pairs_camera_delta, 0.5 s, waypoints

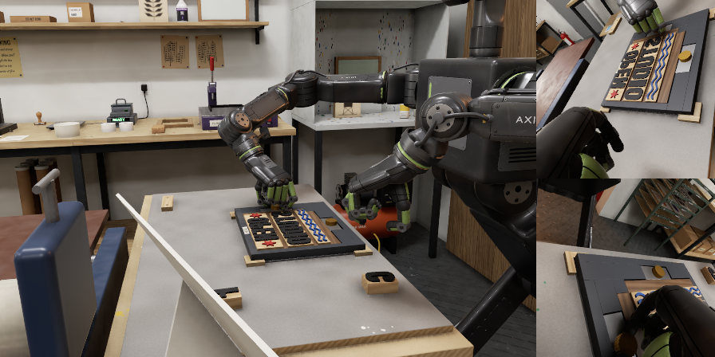R 19 76 1098, 1 96 26, 83 13 -54, 10, tips 17 29 107, 18 64 108, 6 45 63, -10 43 56, -22 41 51. L 177 85 756, 2 97 26, 82 13 -55, 21, tips 16 -22 107, 17 -71 108, 6 -44 74, -10 -40 66, -21 -39 59. Base. Camera 386, -2 -97 -26

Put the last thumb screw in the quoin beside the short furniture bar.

R: position x=-2 y=-1 z=+2 rotation rx=+0.2 ry=+54.2 rz=+14.6 grip=-10 thumb thumb_x=+1 thumb_y=+8 thumb_z=-4 index index_x=+2 index_y=-11 index_z=-5 middle middle_x=+0 middle_y=+0 middle_z=+0 ring ring_x=+0 ring_y=+0 ring_z=+0 little little_x=+0 little_y=+0 little_z=+0 | L: position x=+0 y=+0 z=+0 grip=+1 thumb thumb_x=+0 thumb_y=+0 thumb_z=+0 middle middle_x=+0 middle_y=+0 middle_z=-1 ring ring_x=+0 ring_y=+0 ring_z=-1 little little_x=+0 little_y=+0 little_z=+0 | base forward=+0 left=+0 turn_left=+0.0
